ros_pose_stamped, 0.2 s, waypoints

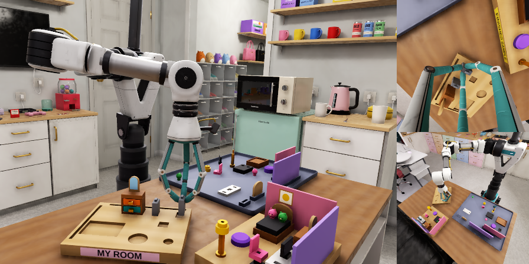R 644 -334 70, 1 -1 -100, 59 -81 1, 9, tips 0 -8 198, 11 6 199, -11 7 199. Base. Camera 1124 -841 374, -64 74 -20, 75 66 3
pose: {position: {x: 0.6436, y: -0.3339, z: 0.0696}, orientation: {x: 0.951, y: 0.308, z: 0.002, w: 0.005}}
gripper: {position: 0.0095}
thumb: {thumb_x: 0.0000, thumb_y: -0.0077, thumb_z: 0.1982}
index: {index_x: 0.0107, index_y: 0.0061, index_z: 0.1989}
middle: {middle_x: -0.0115, middle_y: 0.0068, middle_z: 0.1988}
base: {forward: 0.0000, left: 0.0000, turn_left: 0.000}

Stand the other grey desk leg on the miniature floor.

pose: {position: {x: 0.6421, y: -0.3303, z: 0.0701}, orientation: {x: 0.954, y: 0.300, z: 0.008, w: 0.022}}
gripper: {position: 0.0000}
thumb: {thumb_x: 0.0000, thumb_y: -0.0067, thumb_z: 0.1979}
index: {index_x: -0.0006, index_y: 0.0038, index_z: 0.1956}
middle: {middle_x: 0.0003, middle_y: 0.0046, middle_z: 0.1949}
base: {forward: 0.0000, left: -0.0002, turn_left: 0.000}
